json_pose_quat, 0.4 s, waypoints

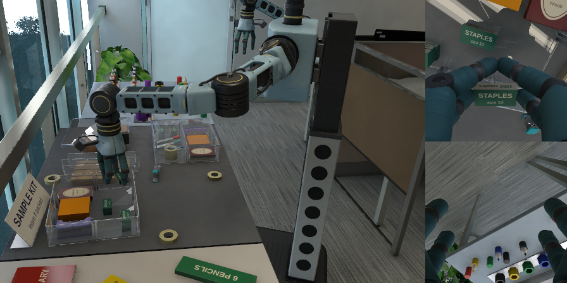R 271 -388 1062, 0 0 -100, 17 98 0, 90, tips 19 -53 131, 19 53 131, -19 53 131, -19 -53 131. L 444 563 890, -1 -1 -100, 70 -71 1, 0, tips 19 8 130, 19 -6 130, -19 -30 131, -19 29 131. Base. Camera -32 1424 1451, 21 -88 -42, -97 -25 4
{"right": {"position": [0.271, -0.388, 1.062], "rotation": [0.002, -0.087, -0.996, 0.000], "gripper": 0.090, "thumb": [0.019, -0.053, 0.131], "index": [0.019, 0.053, 0.131], "middle": [-0.019, 0.053, 0.131], "ring": [-0.019, -0.053, 0.131]}, "left": {"position": [0.444, 0.563, 0.890], "rotation": [0.005, 0.925, 0.380, -0.005], "gripper": 0.000, "thumb": [0.019, 0.008, 0.130], "index": [0.019, -0.006, 0.130], "middle": [-0.019, -0.030, 0.131], "ring": [-0.019, 0.029, 0.131]}, "base": [0.000, 0.000, 0.000]}

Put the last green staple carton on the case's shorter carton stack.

{"right": {"position": [0.271, -0.388, 1.061], "ring": [-0.019, -0.054, 0.131]}, "left": {"position": [0.465, 0.608, 0.870], "rotation": [0.002, 0.968, 0.250, -0.002], "thumb": [0.019, 0.006, 0.130], "index": [0.019, -0.002, 0.129], "middle": [-0.019, -0.025, 0.130], "ring": [-0.019, 0.024, 0.130]}, "base": [0.000, 0.000, 0.001]}
